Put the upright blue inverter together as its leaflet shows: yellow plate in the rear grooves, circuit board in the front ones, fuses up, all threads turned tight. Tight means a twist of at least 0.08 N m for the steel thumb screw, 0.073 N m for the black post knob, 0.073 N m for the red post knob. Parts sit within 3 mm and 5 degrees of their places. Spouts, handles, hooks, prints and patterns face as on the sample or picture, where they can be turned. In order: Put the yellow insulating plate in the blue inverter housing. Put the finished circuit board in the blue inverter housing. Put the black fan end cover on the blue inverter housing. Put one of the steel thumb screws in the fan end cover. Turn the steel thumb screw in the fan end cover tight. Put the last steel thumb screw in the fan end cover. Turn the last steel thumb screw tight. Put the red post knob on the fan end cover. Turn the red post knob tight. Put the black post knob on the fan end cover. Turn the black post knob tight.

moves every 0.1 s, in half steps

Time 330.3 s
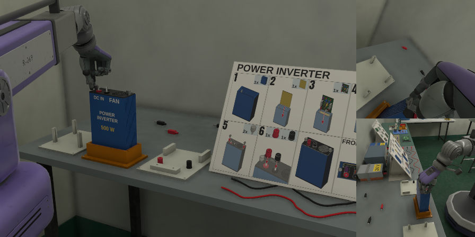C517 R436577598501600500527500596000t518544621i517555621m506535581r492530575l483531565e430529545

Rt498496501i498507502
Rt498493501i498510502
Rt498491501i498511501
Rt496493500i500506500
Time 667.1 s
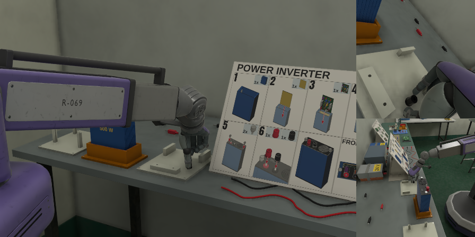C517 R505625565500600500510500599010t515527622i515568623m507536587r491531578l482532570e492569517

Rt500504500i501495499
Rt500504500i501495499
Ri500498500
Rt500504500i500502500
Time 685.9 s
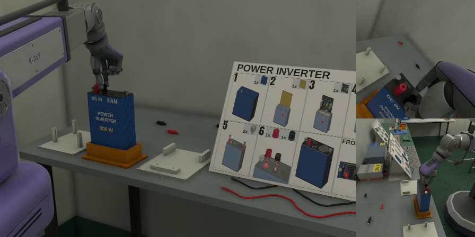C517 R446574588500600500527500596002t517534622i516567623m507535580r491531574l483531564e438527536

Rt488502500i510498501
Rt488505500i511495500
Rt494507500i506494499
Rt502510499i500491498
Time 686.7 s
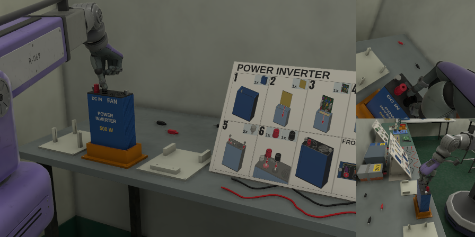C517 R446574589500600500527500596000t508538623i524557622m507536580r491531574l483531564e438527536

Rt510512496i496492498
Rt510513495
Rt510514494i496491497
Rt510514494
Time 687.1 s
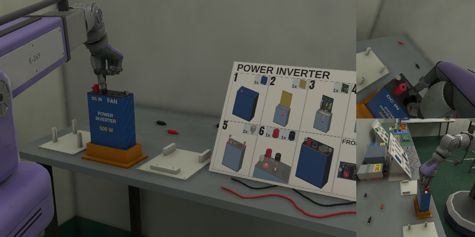C517 R446574589500600500527500596000t513537623i520561622m507535580r491531574l483531564e438527536

Rt509515493i497488496
hold
hold
Rt501499499i499502500
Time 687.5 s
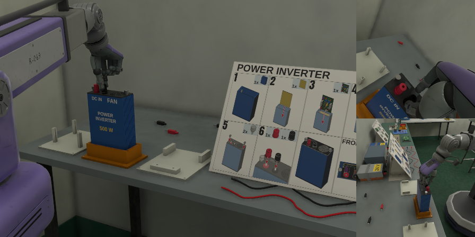C517 R446574588500600500527500596000t518537622i516562622m507535580r491531574l483531564e438527536

Rt501496500i499505501
Rt500496500
Rt495498500i503503501
Rt490501500i509499501
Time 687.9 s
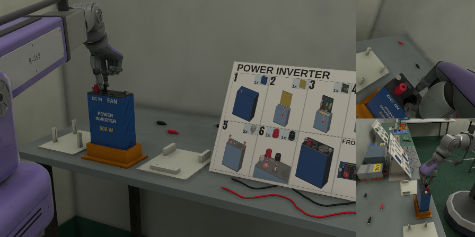C517 R446574588500600500527500596003t515533622i517567623m507535580r491531574l483531564e438527536

Rt488504500i512496500
Rt491506499i508494499
Rt498508499i502493498
Rt506512498i497489498
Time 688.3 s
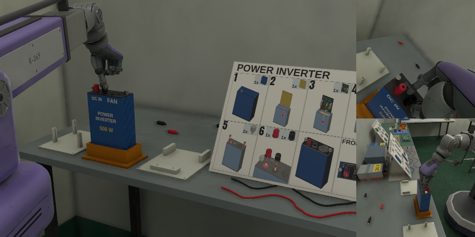C517 R446574588500600500527500596000t506538622i527559622m507536580r491531574l483531564e438527536

Rt509515497i495487497
Rt510511498i496491498
Rt510511497
Rt510511496i496492498
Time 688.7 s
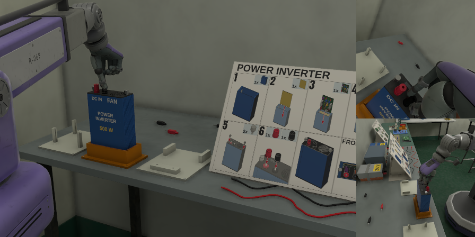C517 R446574589500600500527500596000t508538623i524558622m507536580r491531574l483531564e438526536

Rt510512495
Rt511513495i496491497
Rt510514494i496490497
Rt510514494
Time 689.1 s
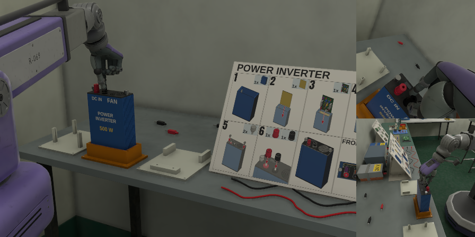C517 R446574589500600500527500596000t512537623i519561622m507535580r491531574l483531564e438527536

hold
Rt508516493
Rt504501499i498502500
Rt504498499i498505500
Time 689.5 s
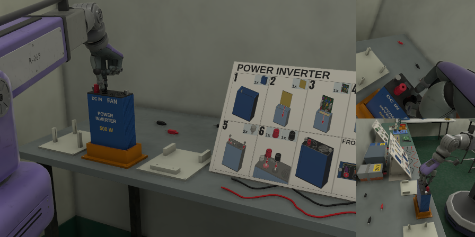C517 R446574589500600500527500596000t516536623i516563622m507535580r491531574l483531564e438527536

Rt503497499i498505500
Rt498498500i501503501
Rt492500500i507501501
Rt488503500i511497500
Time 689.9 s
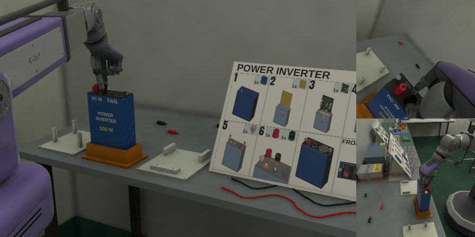C517 R446574588500600500527500596002t512534622i520567623m507535580r491531574l483531564e438527536

Rt489505500i511495500
Rt495507500i504494499
Rt503510498i498491498
Rt509514497i495487497
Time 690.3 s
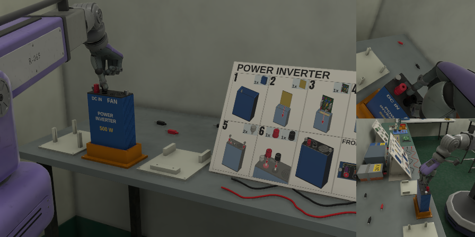C517 R446574588500600500527500596000t507539622i526558622m507536580r491531574l483531564e438527536

Rt511512497i495490497
hold
Rt509511496
Rt510512495i497491497
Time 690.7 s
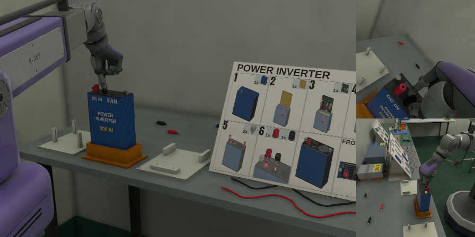C517 R446574589500600500527500596000t509538623i523559622m507536580r491531574l483531564e438527536

Ri496490497
Rt510513495
Rt510514494i497488496
Ri498487496
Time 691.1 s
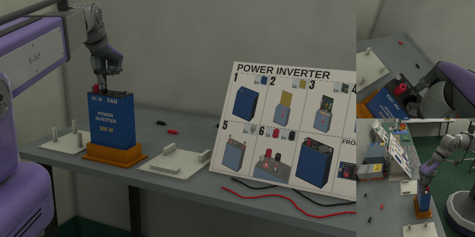C517 R446574588500600500527500596000t514537623i519562622m507535580r491531574l483531564e438527536

hold
Rt504501499i498501500
Rt503499499i498503500
Rt502497499i498505500
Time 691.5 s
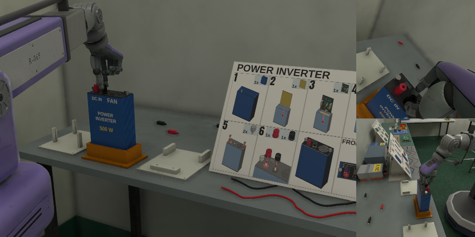C517 R446574588500600500527500596000t518535622i515565622m507535580r491531574l483531564e438527536

Rt500497499i500503500
Rt494499500i505502501
Rt489502500i510498501
Rt487505500i511495500
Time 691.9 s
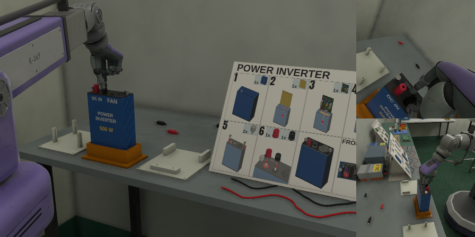C517 R446574588500600500527500596001t509535622i523566623m507535580r491531574l483531564e438527536

Rt492506500i507494499
Rt501508499i501492498
Rt507512497i496489497
Rt510515496i495487496
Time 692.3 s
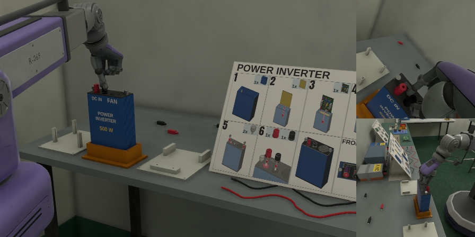C517 R446574588500600500527500596000t507539622i526558622m507536580r491531574l483531564e438527536

Rt510511498i496491498
Rt510511497i496492498
hold
Rt510512495i496491497
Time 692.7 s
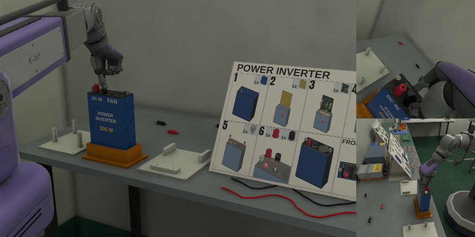C517 R446574589500600500527500596000t509538623i523559622m507536580r491531574l483531564e438526536

Rt510513495i496490497
Rt511514494
Ri497488496
hold
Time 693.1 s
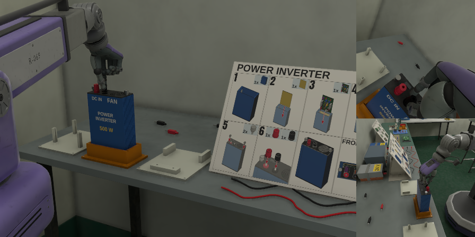C517 R446574588500600500527500596000t513537623i518562622m507535580r491531574l483531564e438527536

hold
Rt504500499i499501500
Rt502497499i499505500
Rt500496499
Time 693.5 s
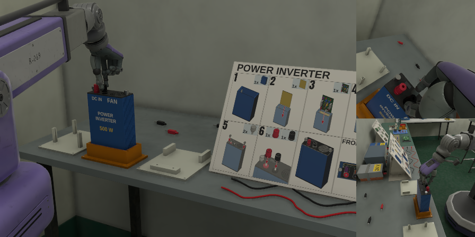C517 R446574588500600500527500596000t518535622i516565622m507535580r491531574l483531564e438527536

Rt496498500i502503501
Rt491500500i508500501
Rt488504500i511496500
Rt490505500i510495500
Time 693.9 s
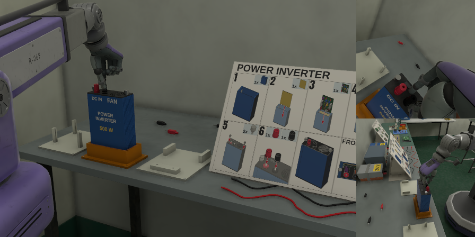C517 R446574588500600500527500596000t507535622i525564623m507535580r491531574l483531564e438527536

Rt497507499i503493498
Rt504511498i497490498
Rt509515497i494487497
Rt511511498i496491498
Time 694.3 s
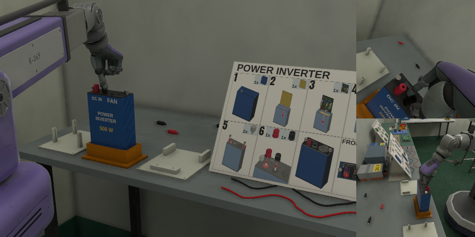C517 R446574589500600500527500596000t507539623i524558622m507536580r491531574l483531564e438527536

hold
Rt510511496i497492498
Rt510512495i496492497
Rt510513495i496491497
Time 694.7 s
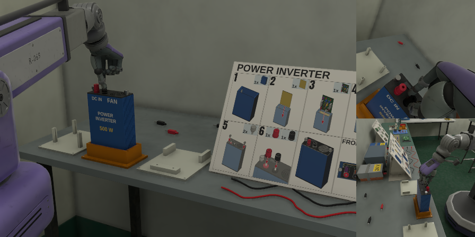C517 R446574588500600500527500596000t511538623i522560622m507536580r491531574l483531564e438526536

Rt509514494i496489496
Rt509514494
Ri498487496
Rt507515494
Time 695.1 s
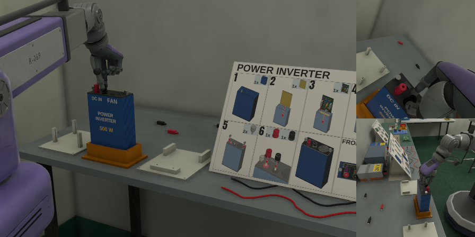C517 R446574588500600500527500596000t516537623i516562622m507535580r491531574l483531564e438527536

Rt502501499i498501500
Rt501498499i499504500
Rt501496499i499505501
Rt499497500i501503501
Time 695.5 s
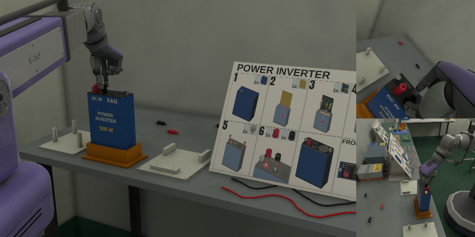C517 R446574588500600500527500596002t518534622i515567623m507535580r491531574l483531564e438527536

Rt493499500i506501501
Rt488503500i510497500
Rt488505500i511495500
Rt494507500i506494499
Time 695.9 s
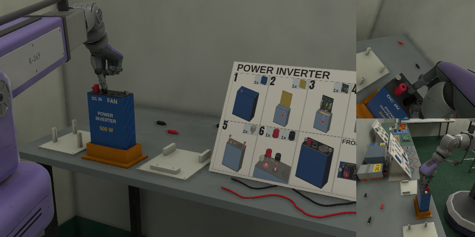C517 R446574588500600500527500596000t505536622i527563623m507535580r491531574l483531564e438527536

Rt502509499i500491498
Rt508514497i495488497
Rt510515496i495487497
Rt510511497i496492498
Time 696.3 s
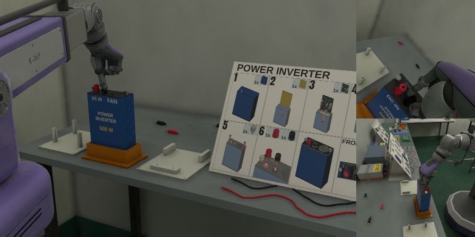C517 R446574589500600500527500596000t508539623i525558622m507536580r491531574l483531564e438527536

hold
Rt510512496i496492498
Rt510513495
Rt510513494i496491497
